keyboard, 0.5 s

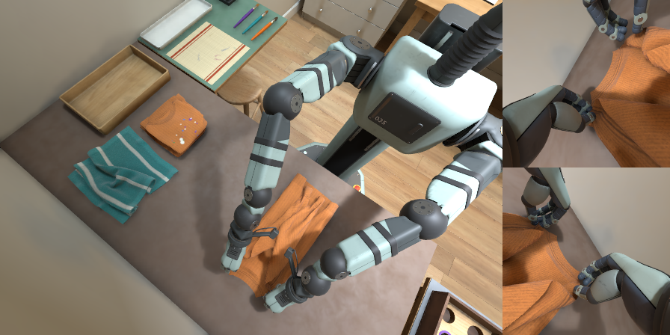R 5 796 10, -1 100 -5, -38 -5 -92, 10, tips 12 28 104, 18 51 106, 3 50 105, -11 51 102. L 119 823 -82, 1 100 1, 80 -2 60, 0, tips 14 -39 102, 17 -49 105, 3 -47 104, -11 -43 102. Base. Camera 1616, 6 93 37, 100 -7 0

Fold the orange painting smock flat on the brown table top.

R> d2 w3 z28 thumb 1 -13 0 index 0 12 0 middle 0 12 0 ring 0 12 0
